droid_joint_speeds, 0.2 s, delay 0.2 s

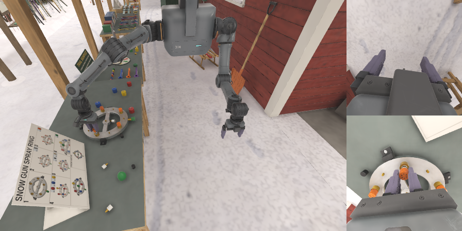R joints 95 25 132 65 50 22 1, 438 -638 86, 0 0 -100, -13 -99 0, 24. L joints 20 -1 -5 82 4 -102 2, 542 206 48, 0 0 -100, 0 -100 0, 94. Torso joints 526. Base. Camera 1157 -175 832, -73 4 -69, 8 100 -3

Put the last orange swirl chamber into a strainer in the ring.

[-0.21, -0.02, -0.12, -0.16, 0.19, -0.19, 0.19, 0.79, -0.01, 0.00, 0.00, -0.04, 0.00, 0.04, 0.00, 0.00, 0.016, 0.000, 0.000, 0.00]
